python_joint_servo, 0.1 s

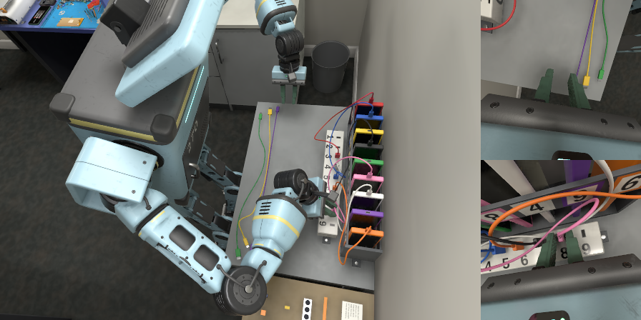R joints 77 31 -94 109 26 -77 88, 484 -105 61, 58 0 -82, 0 -100 0, 17. L joints 94 77 -109 130 82 -53 -39, 303 277 94, 0 -34 -94, -100 0 0, 26. Torso joints 491. Base. Camera 425 -454 1025, -23 44 -87, 97 20 -16
right.servo_j([1.336, 0.547, -1.646, 1.909, 0.450, -1.349, 1.536])
right.gripper.move(0.017)
left.servo_j([1.634, 1.351, -1.904, 2.268, 1.429, -0.931, -0.687])
left.gripper.move(0.026)
torso.move(0.491)
base.move(0.000, 0.000, 0.000)

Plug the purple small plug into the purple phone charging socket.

right.servo_j([1.342, 0.554, -1.639, 1.933, 0.459, -1.368, 1.536])
left.servo_j([1.634, 1.337, -1.906, 2.278, 1.391, -0.955, -0.645])
left.gripper.move(0.019)
